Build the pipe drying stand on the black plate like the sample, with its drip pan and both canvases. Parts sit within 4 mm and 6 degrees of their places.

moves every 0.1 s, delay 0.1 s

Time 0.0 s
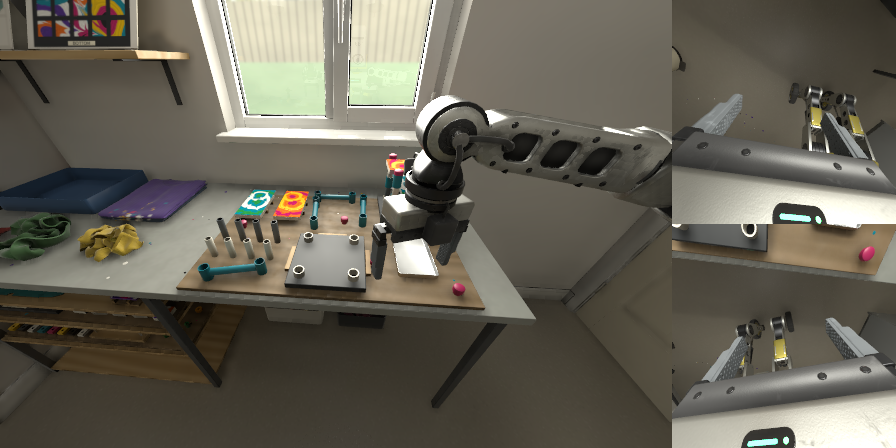C536 R531570313500600500597500526110e601527300 L401565259500600500597500526110e376521193 E485536

hold
R500503500 L500503500
R500510500e500509500 L500510500e500509500
R500517500e500517500 L500517500e500518500
R500519500e500521500 L500519500e500522500
R500516500e500518500 L500516500e500519500
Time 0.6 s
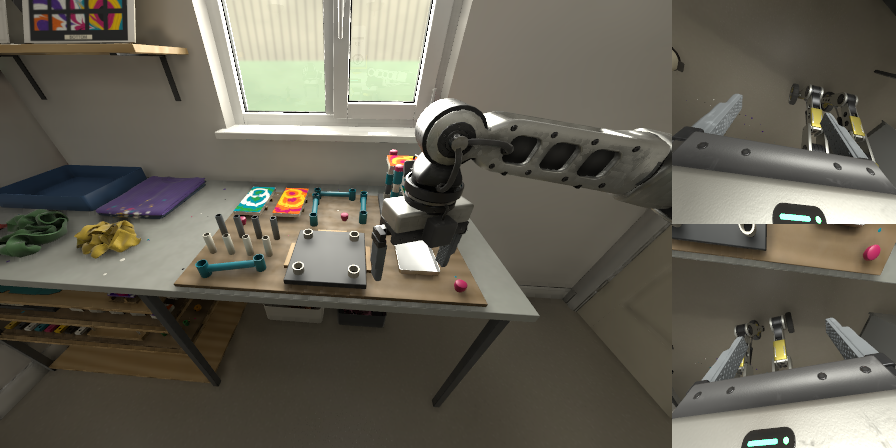C536 R531571313500600500597500526110e601527299 L401566259500600500597500526110e376521193 E485536

R500509500e500510500 L500509500e500510500
Le500502500
hold
R500501500
hold
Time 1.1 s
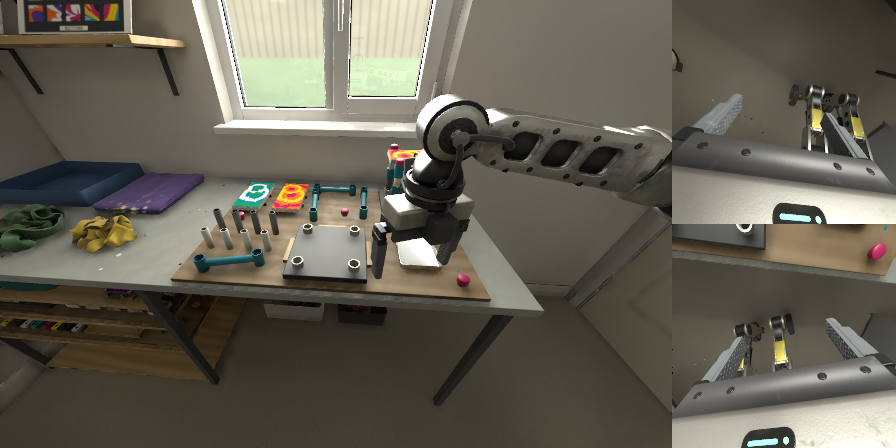C536 R531570313500600500597500526110e601526299 L401565259500600500597500526110e376521193 E485536

hold
R504501501
R511502503500499500500
R521504505500497500500
R529505507500496500500
R533506508500496500500
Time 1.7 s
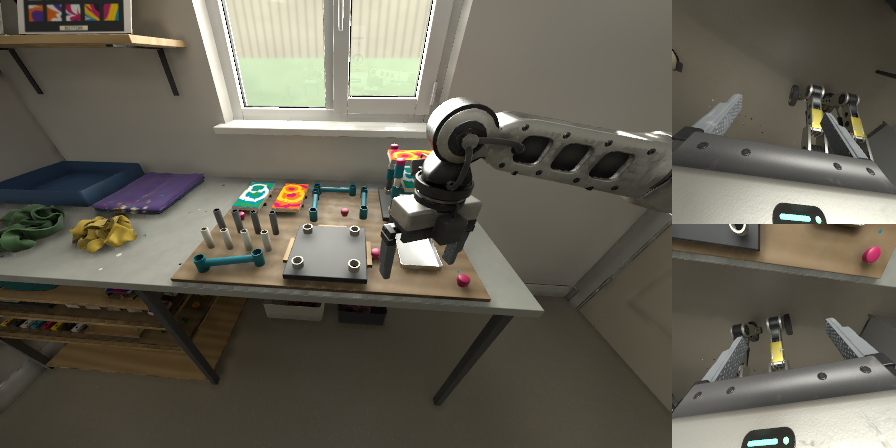C536 R538572315500600500596500528110e608529294 L401565259500600500597500526110e376521193 E485536

R534506508500496500500
R530505507500497500500
R521503505500498500500
R512502503
hold
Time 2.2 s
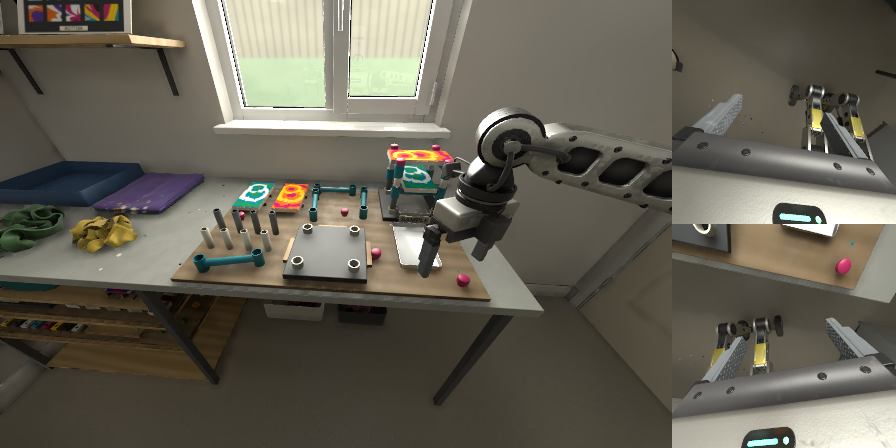C536 R553574318499600500594501534110e616531284 L401565259500600500597500526110e376521193 E485536

R501500500500500499500
R500500500
hold
hold
L500502501500500499500e499505502
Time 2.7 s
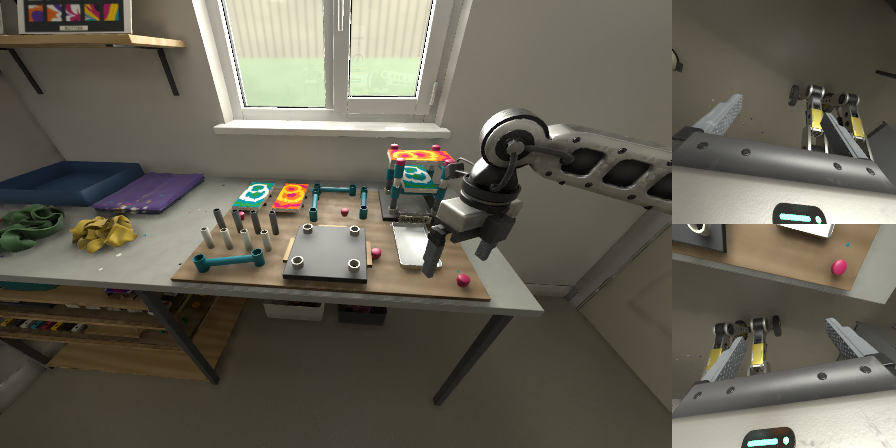C536 R554574319500600500594500534110e615531284 L401565259500600500597500526110e376521193 E485536

L499505504501499498500e497513503
L500507508501499497500e495518506
L502509511501499497500e494521513
L503511514501500497500e493523516
L505511517501501497500e495524521
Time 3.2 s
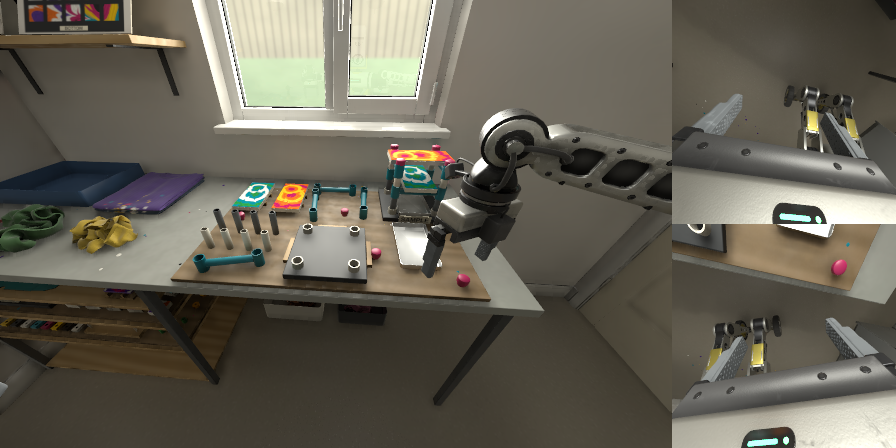C536 R554574319500600500594500534110e615531284 L402569264505600502596495527110e374531198 E485536

L507511519500502498500e495523527
L509509521499503500500e496519532
L510506522499504502500e497513532
L509504521500504503500e500508532
L508503517500504504500e501504527
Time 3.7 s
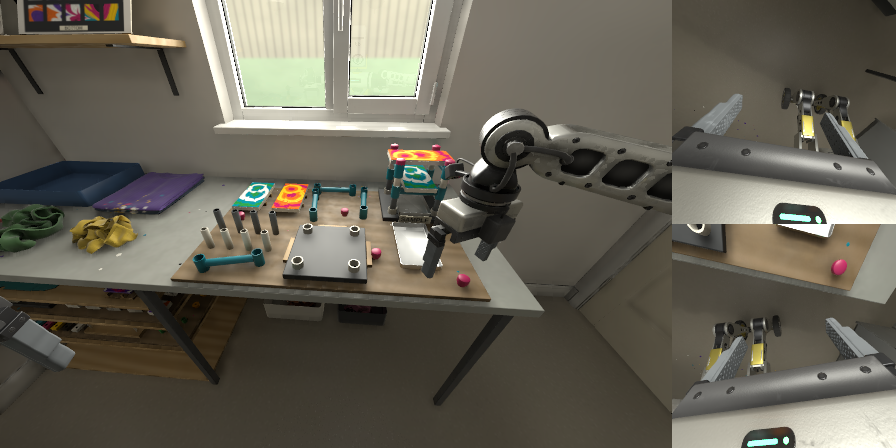C536 R554574319500600500594500534110e615531284 L406573276504600500598496521110e372540214 E485536

L507502513500504504500e501501521
L505500509500503503500e501500515
L502500505e501500508
L500500502
hold
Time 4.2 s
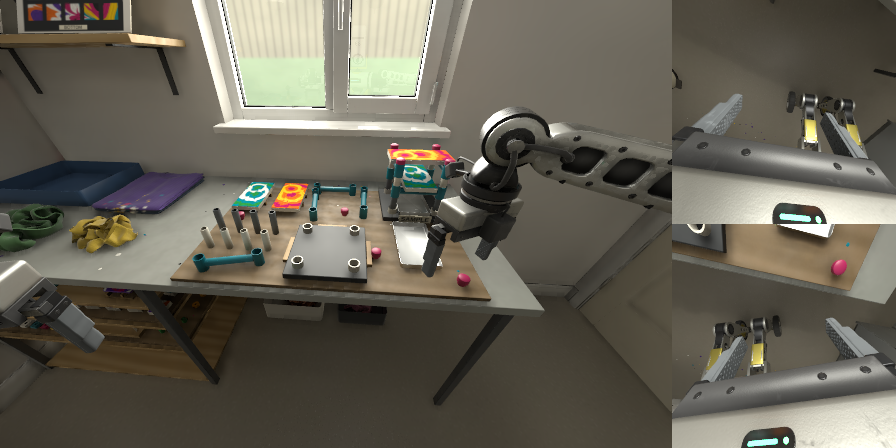C536 R554574319500600500594500534110e615531284 L408574280500600500598500517110e372540221 E485536

hold
B503500501
B514500507
B529500516
B541501522
R499501502 B545501523
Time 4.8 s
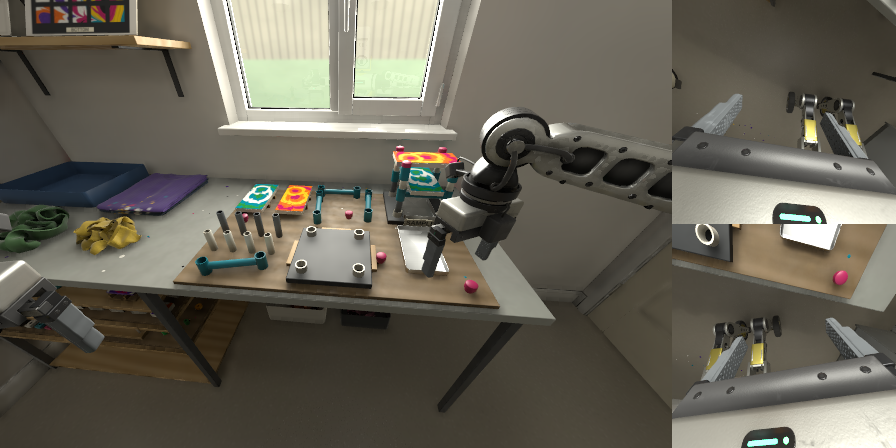C536 R553574319500600500594500534110e614531288 L408574280500600500598500517110e371540223 E485536

B539501520
B525500514
B511500504
B511500492
B524500480
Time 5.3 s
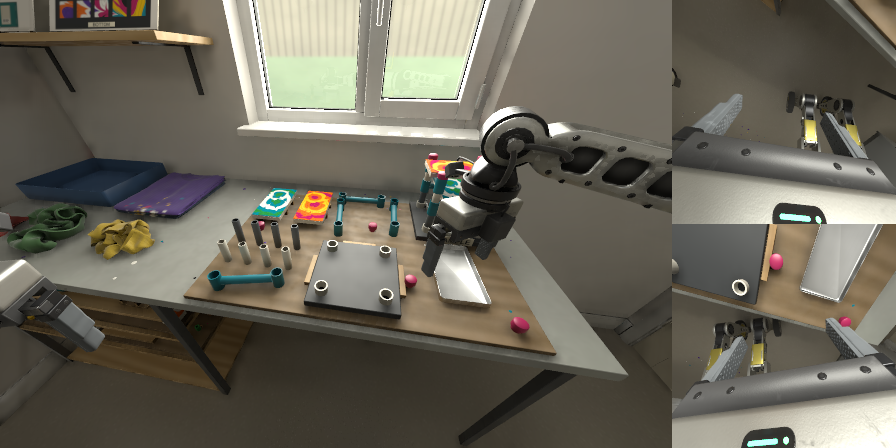C536 R553574319500600500594500534110e616531285 L408574280500600500598500517110e372540223 E485536

B540499471
R500502503 L500502504 B550498465
B554498463
L501500500 B551499464
B542499470
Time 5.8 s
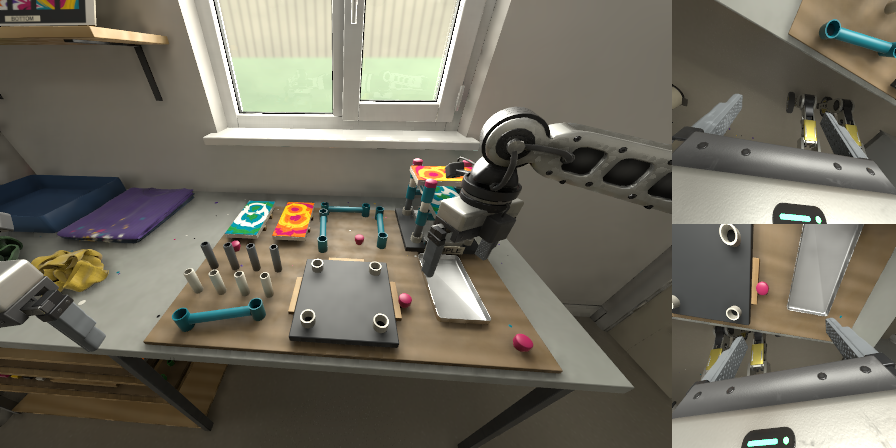C536 R554574319500600500594500534110e616531285 L409574280500600500598500517110e372540226 E485536

B528499480
B512500491
R500499498 L500499497 B508500490
B517499476
L500500502 B531499458
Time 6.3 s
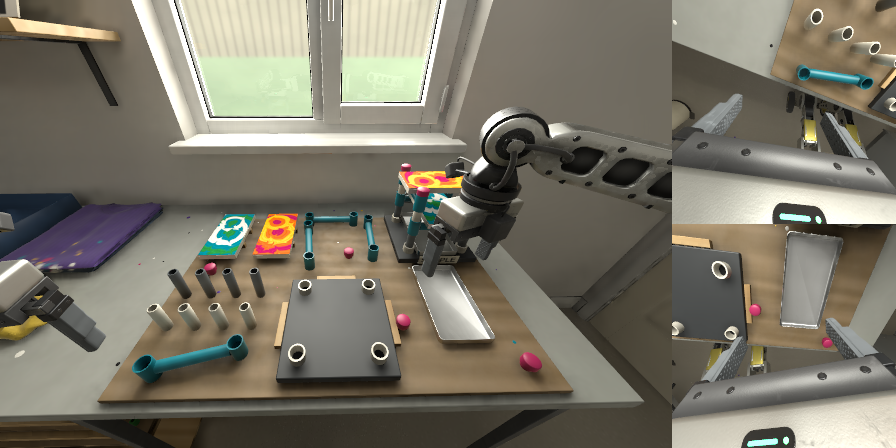C536 R554574319500600500594500534110e616531285 L409574280500600500598500517110e372540225 E485536

R501502503 B541498446
L500500502 B544498443
B540498448
B531499460
B517500478
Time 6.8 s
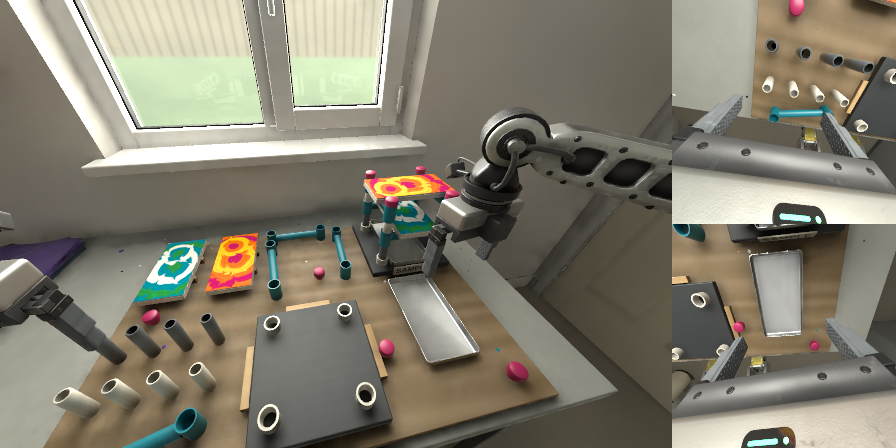C536 R554574319500600500594500534110e616531283 L409574280500600500599500517110e372540224 E485536

hold
R499498498 L499499497
L500500498
hold
hold
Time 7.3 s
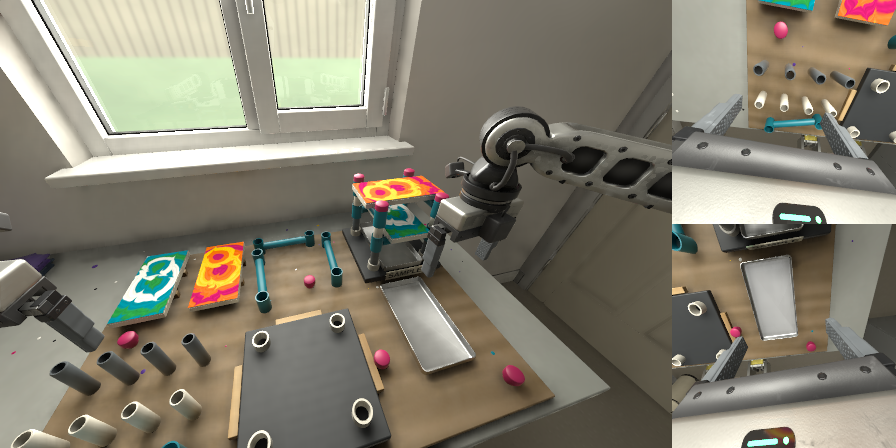C536 R553574319500600500594500534110e615531284 L409574280500600500598500517110e372540221 E485536

hold
E502501
E516512
E537527
E551537
E545532
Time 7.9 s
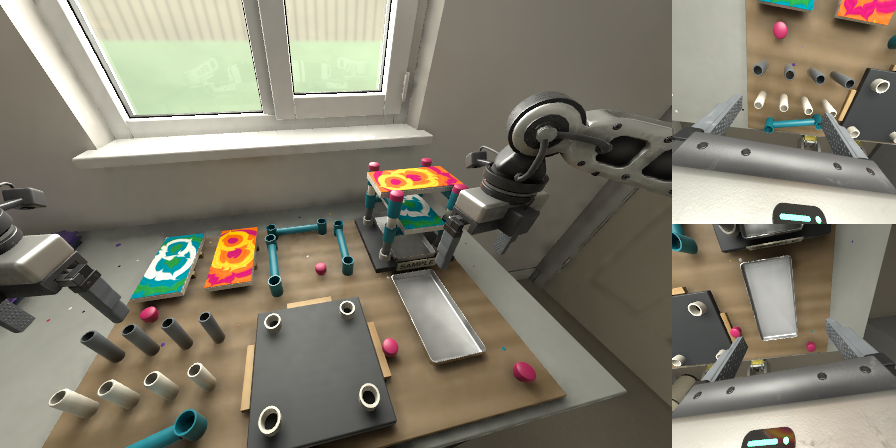C541 R564572312500600500597500522110e622529271 L416572292500600500600500505110e373538238 E492541

hold
hold
hold
hold
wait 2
R500500500500500500460 L500499500500500500460
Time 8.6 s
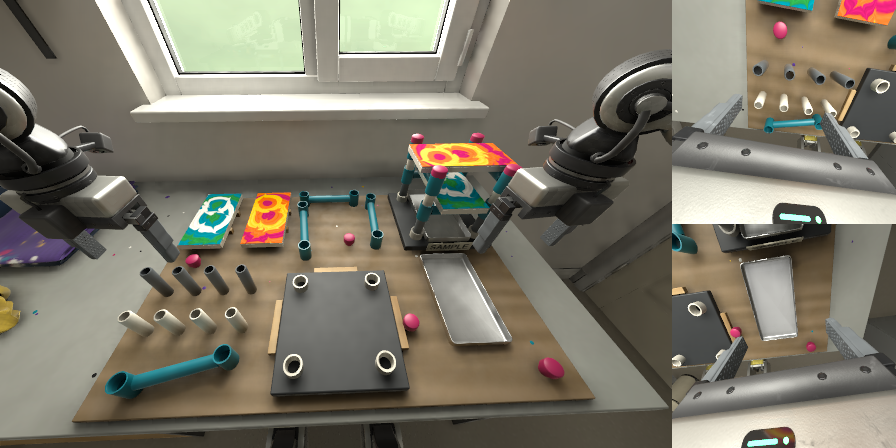C545 R572570307500600500599500513110e625527260 L422570300500600500600500496110e374537251 E498545

R501499500500500500460 L503496501500501500460
R502500500500501500460 L508495502500503500460
R505511500500502500460 L519503505500507500474
R507526500500502500465 L531514508500512500500
R509538500500503500500 L540522511500516500500e516508532
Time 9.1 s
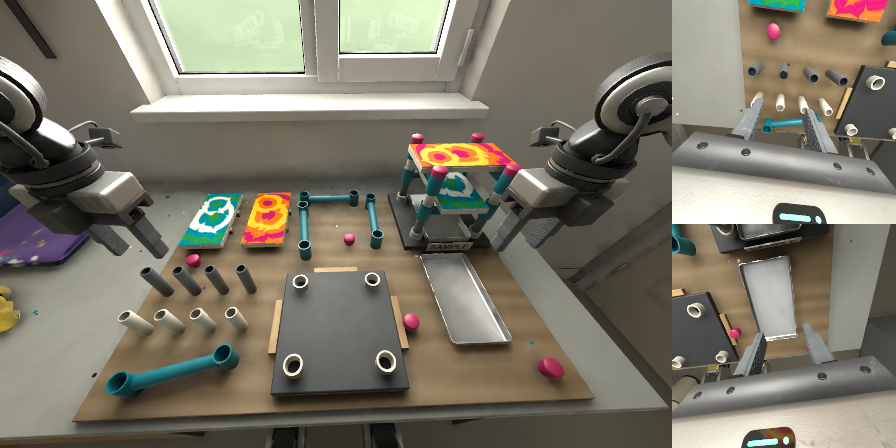C545 R574573307500600500599500511030e626529258 L429570302500600500599500488044e378539259 E498545

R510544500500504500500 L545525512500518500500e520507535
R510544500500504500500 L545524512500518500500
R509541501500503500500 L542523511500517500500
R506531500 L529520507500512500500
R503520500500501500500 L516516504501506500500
